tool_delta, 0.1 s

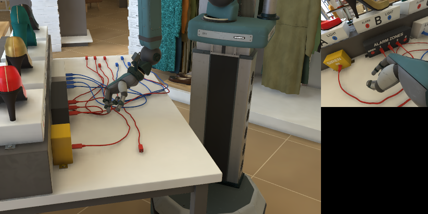R -149 554 1221, -6 62 -79, -90 30 31, 10, tips 15 29 124, 15 65 125, 6 44 74. Base. Camera 628, 1 41 91, 100 -2 0

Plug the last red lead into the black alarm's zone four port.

R505474520505493483499t500500500i500500500m500499499 B500500500
